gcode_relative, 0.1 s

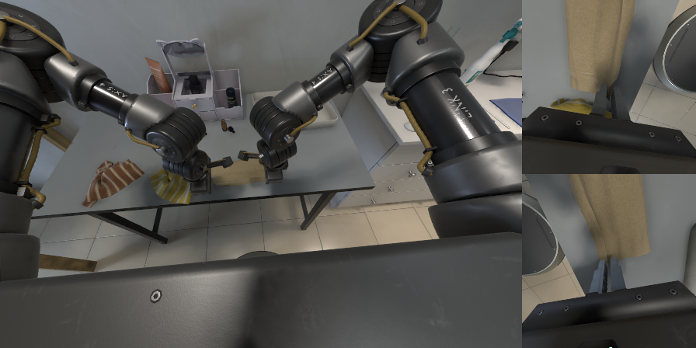R 442 -66 43, 28 0 -96, 96 1 28, 8. L 424 143 40, 28 0 -96, -96 -1 -28, 11. Base. Head -5 58. Camera 119 -6 558, 53 -5 -85, -9 -100 0

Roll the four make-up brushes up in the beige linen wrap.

T1 G91 G1 X2.3 Y5.3 Z3.7 A-0.1 B1.9 C0.0 S7.2
T2 G91 G1 X2.9 Y-3.4 Z4.2 A0.0 B1.9 C0.0 S9.1
